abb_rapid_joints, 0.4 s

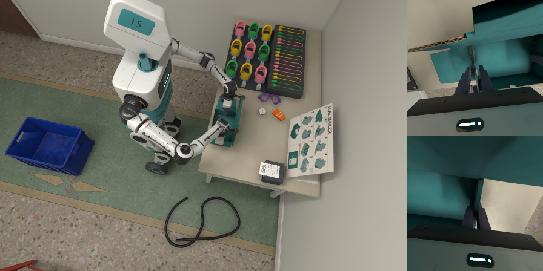R joints 80 24 -103 85 81 -72 61, 484 -108 798, 1 -1 -100, 5 -100 1, 9. L joints 50 20 -53 91 51 -106 54, 479 111 848, 1 -1 -100, 4 -100 1, 25. Torso joints 386. Base. Camera 491 -687 2159, -8 41 -91, 97 24 2
T_ROB_R: MoveAbsJ [79.6,24.3,-103.5,85.1,80.7,-71.5,60.6], vmax, fine, tool0;
T_ROB_R: g_MoveTo 9.4;
T_ROB_L: MoveAbsJ [50.4,20.1,-53.2,90.5,51.4,-106.3,54.3], vmax, fine, tool0;
T_ROB_L: g_MoveTo 24.7;
Set_torso [386.3];
Set_base [0.0,0.0,0.0];

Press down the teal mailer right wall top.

T_ROB_R: MoveAbsJ [79.1,24.3,-103.7,84.6,80.7,-71.3,60.3], vmax, fine, tool0;
T_ROB_R: g_MoveTo 7.8;
T_ROB_L: MoveAbsJ [50.1,30.6,-61.6,118.1,44.5,-95.1,74.5], vmax, fine, tool0;
T_ROB_L: g_MoveTo 18.7;
